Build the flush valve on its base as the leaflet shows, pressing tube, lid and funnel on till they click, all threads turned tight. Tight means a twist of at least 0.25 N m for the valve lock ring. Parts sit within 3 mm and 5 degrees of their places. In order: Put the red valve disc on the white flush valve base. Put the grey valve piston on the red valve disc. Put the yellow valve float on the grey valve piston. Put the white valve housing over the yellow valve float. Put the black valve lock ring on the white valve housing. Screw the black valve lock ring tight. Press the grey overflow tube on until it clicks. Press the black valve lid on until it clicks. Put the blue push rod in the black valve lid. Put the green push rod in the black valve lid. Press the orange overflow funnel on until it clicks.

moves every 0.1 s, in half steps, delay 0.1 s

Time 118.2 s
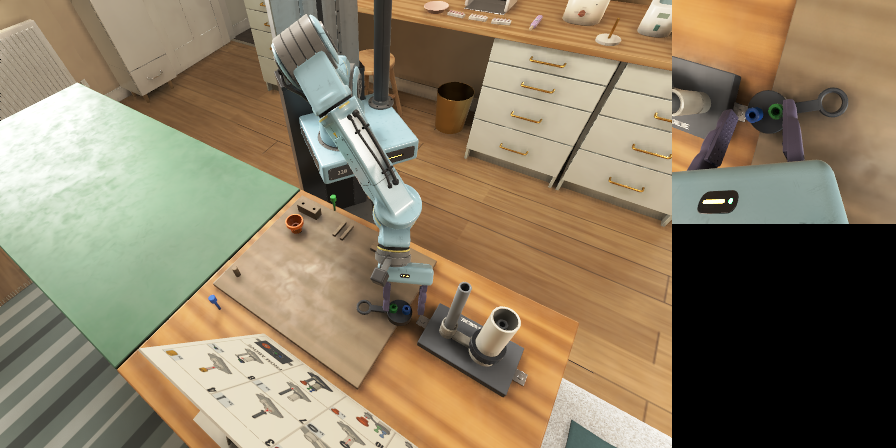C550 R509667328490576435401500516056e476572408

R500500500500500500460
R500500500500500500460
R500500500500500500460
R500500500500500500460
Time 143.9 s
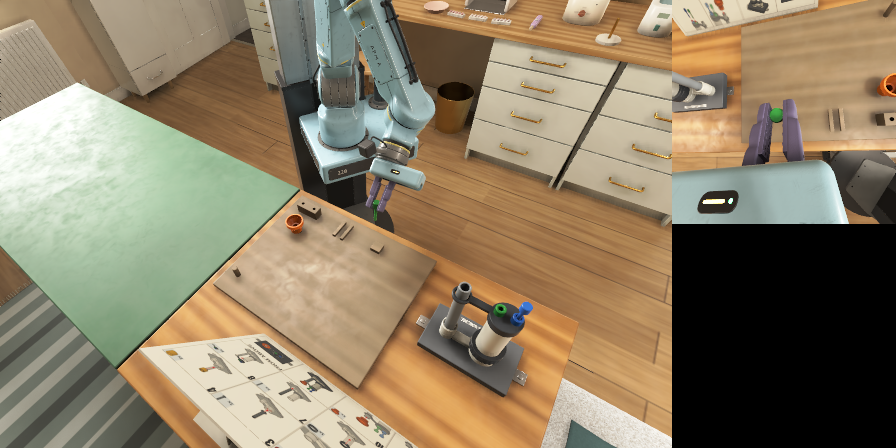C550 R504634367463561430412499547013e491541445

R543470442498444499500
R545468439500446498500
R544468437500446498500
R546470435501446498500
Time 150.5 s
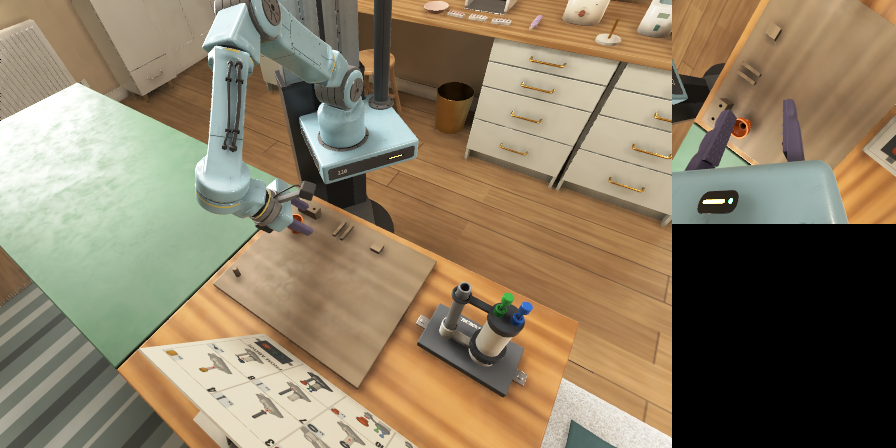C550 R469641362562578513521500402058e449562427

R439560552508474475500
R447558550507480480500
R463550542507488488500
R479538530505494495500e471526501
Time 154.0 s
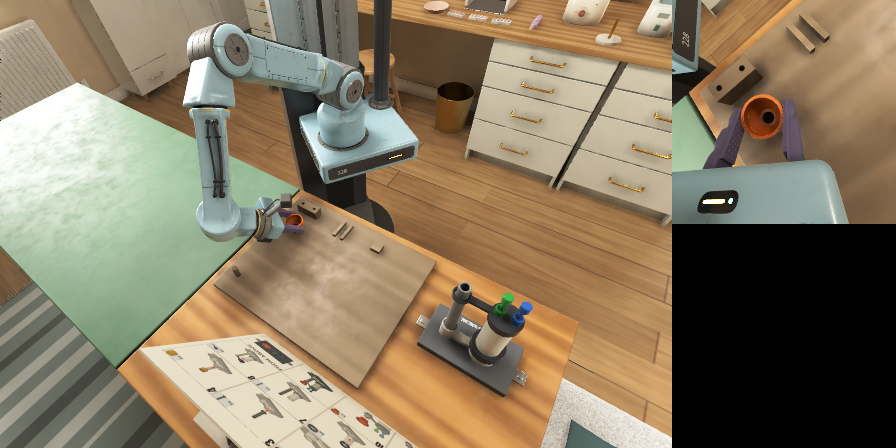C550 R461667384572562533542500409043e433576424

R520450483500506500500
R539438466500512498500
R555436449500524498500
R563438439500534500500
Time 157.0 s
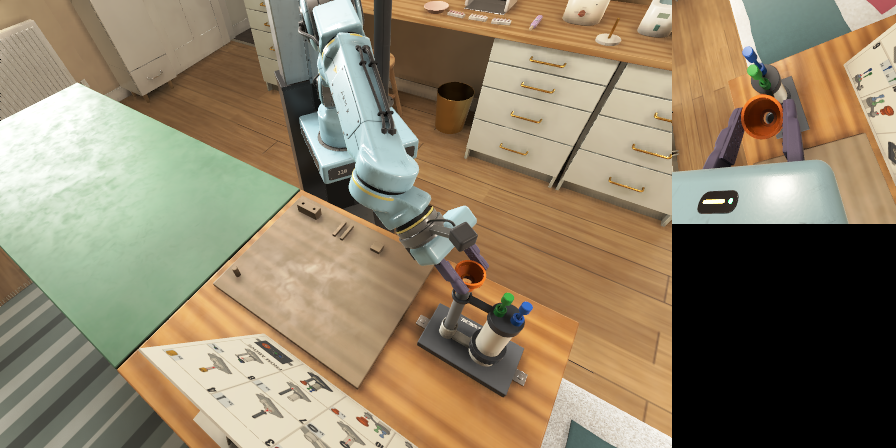C550 R533619312556562444429500429043e489561417

R502526500
R500530500
R500530500502502500500
R501526498
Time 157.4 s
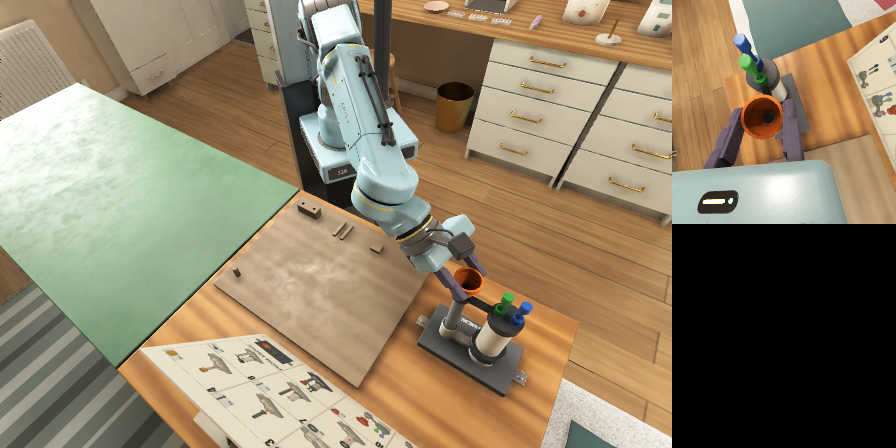C550 R534624312556561444429500429043e488563415

R501528498
hold
hold
hold
R501514498
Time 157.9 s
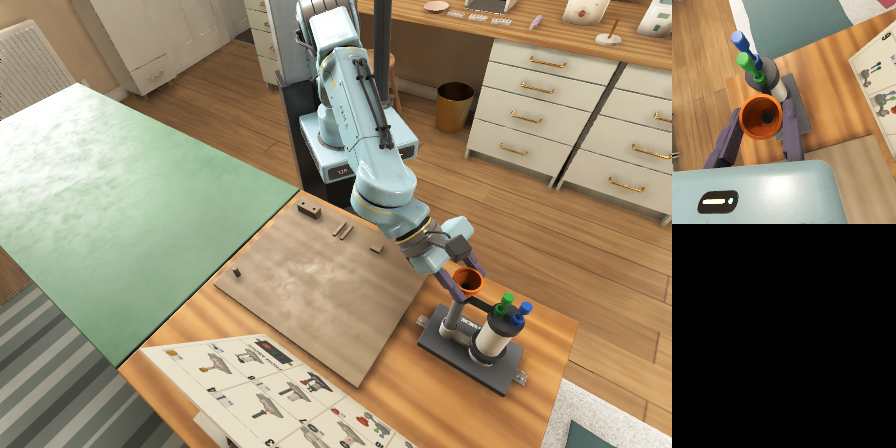C550 R534625312556561444429501430043e487563415

R500506498
R500502500
R500498500
hold
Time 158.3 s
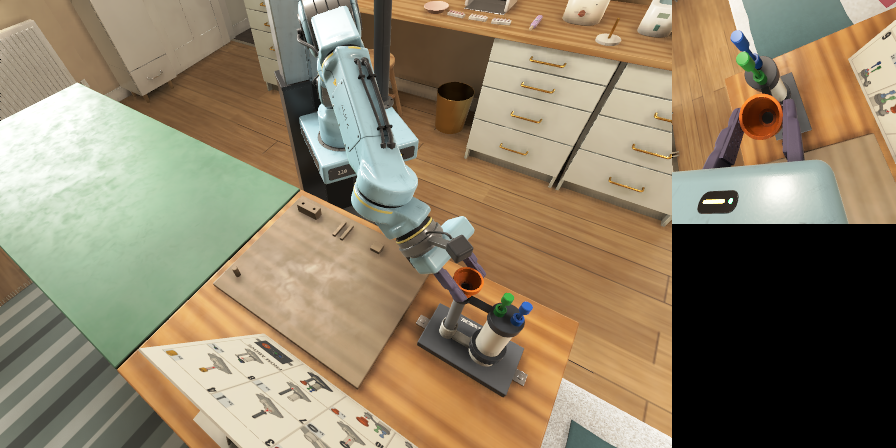C550 R534625312556562444429501430043e488563415

hold
R498498500499500502500
hold
R498500499
R498502499500500500510
hold
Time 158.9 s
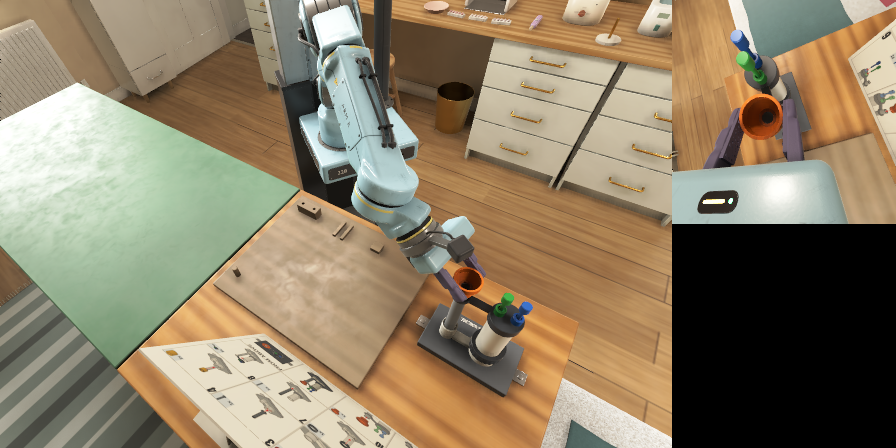C550 R534625313555562445429501430043e488563415

hold
hold
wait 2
R500500498
R495500497
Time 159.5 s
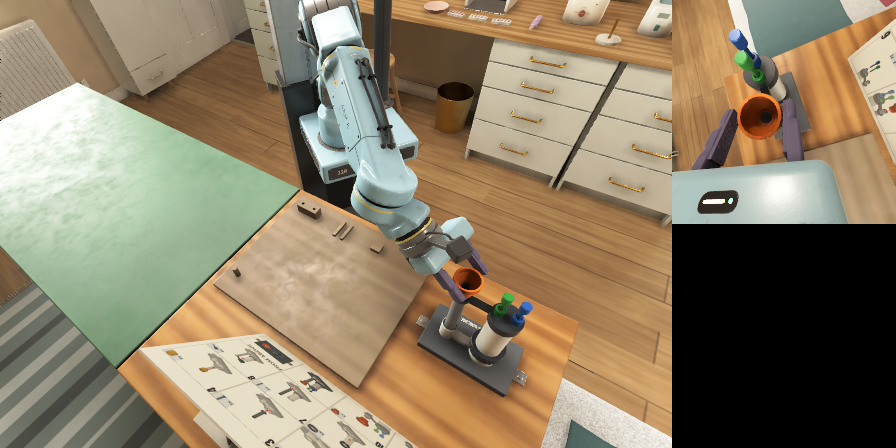C550 R534626312555562445429501430053e488563415

R493494504e488496503
R486486512
R477472524
R467462533
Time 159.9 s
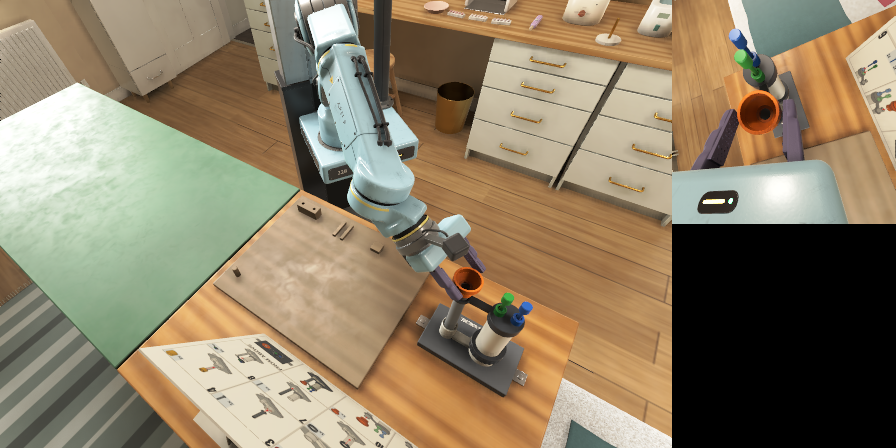C550 R532624313555562444429501430053e486562416

R464446538
R464436536
R469430533
R472428528
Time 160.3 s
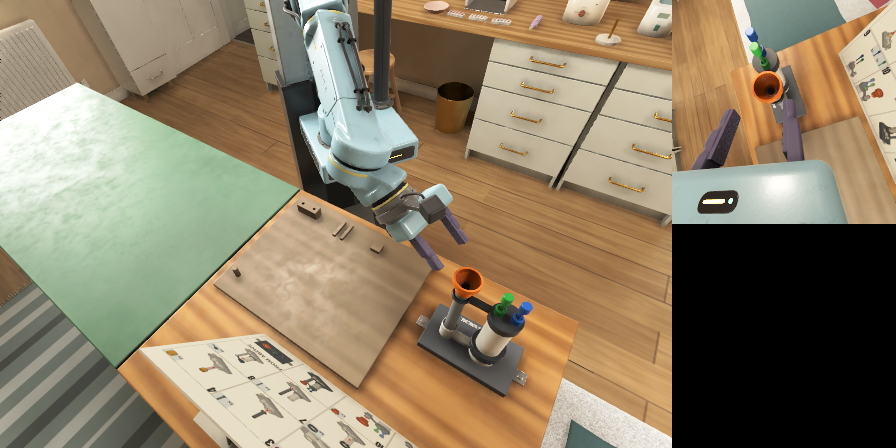C550 R524613321555562444429501430053e483553425

R481444521
R485460516
R490476509
R495486503
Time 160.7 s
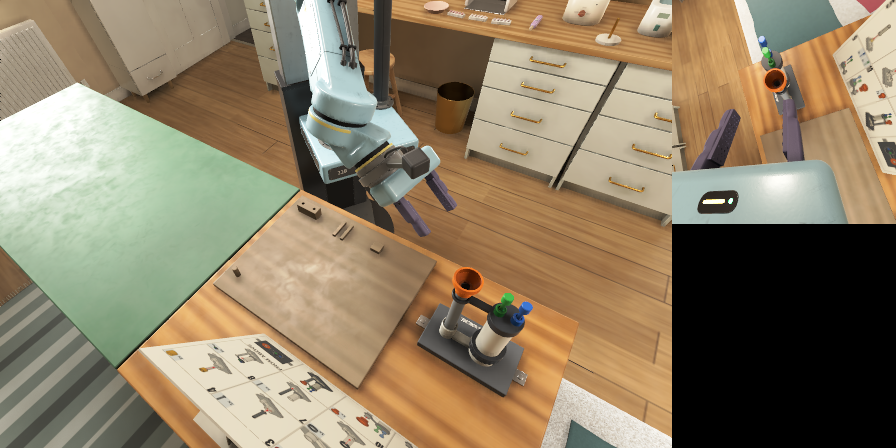C550 R519600326555562445429501430053e482548433

R498494500
hold
hold
hold
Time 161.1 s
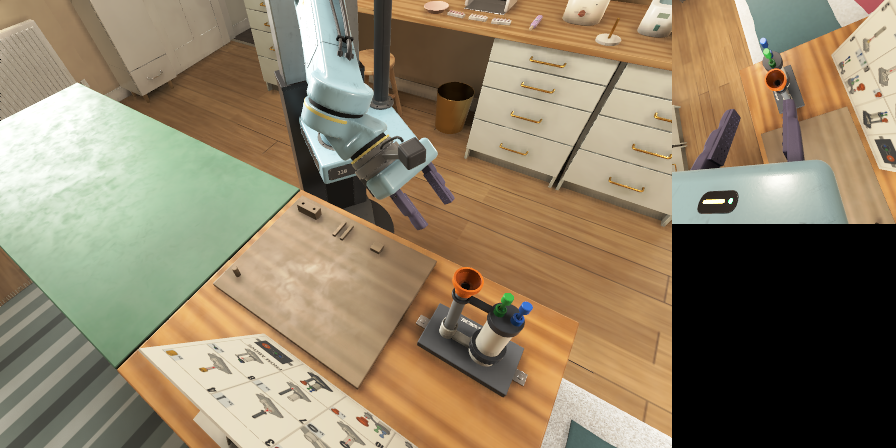C550 R519598327555562445429501430053e482547434

hold
hold
hold
hold
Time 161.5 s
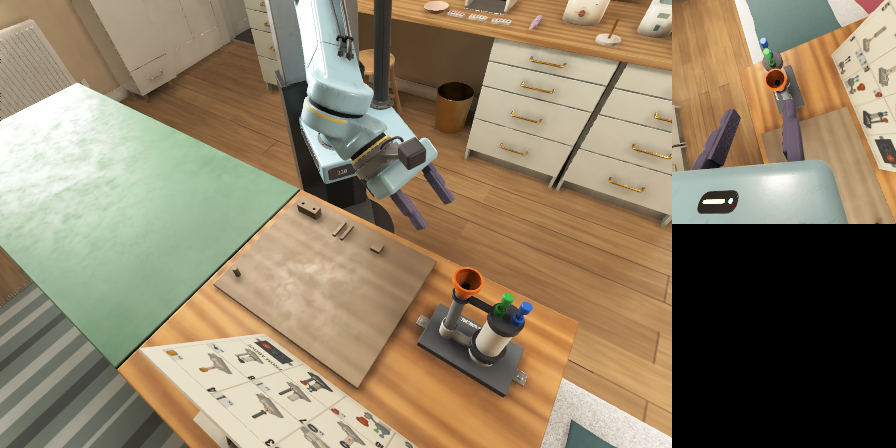C550 R519598327555562445429501430053e482547434

hold
hold
hold
hold
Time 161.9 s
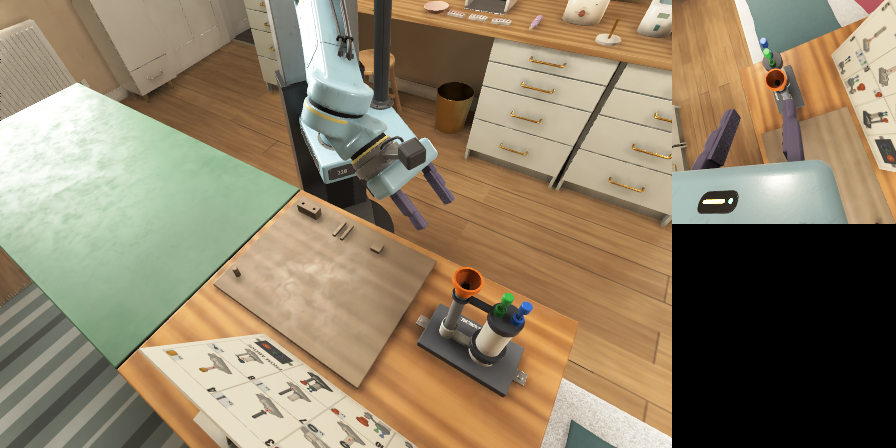C550 R519598327555562445429501430053e482547434

done
